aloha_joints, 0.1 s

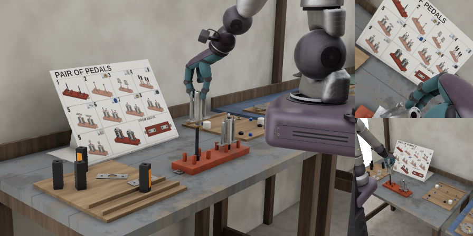R joints -34 3 -49 141 -34 1 38, 390 -78 1015, 0 -1 -100, 95 -31 0, 17, tips 15 31 125, 24 62 125, 6 64 126, -10 42 56, -22 42 51. Torso joints 736. Base. Camera -82 1117 1261, 40 -89 -24, -91 -41 1
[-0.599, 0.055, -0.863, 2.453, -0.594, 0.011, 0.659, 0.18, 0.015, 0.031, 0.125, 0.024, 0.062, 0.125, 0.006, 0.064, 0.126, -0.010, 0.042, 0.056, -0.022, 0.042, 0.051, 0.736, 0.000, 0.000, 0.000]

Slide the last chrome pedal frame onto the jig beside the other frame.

[-0.599, 0.055, -0.862, 2.452, -0.593, 0.012, 0.659, 0.03, 0.015, 0.040, 0.122, 0.023, 0.058, 0.124, 0.006, 0.057, 0.123, -0.010, 0.042, 0.056, -0.022, 0.042, 0.051, 0.736, 0.000, 0.000, 0.000]
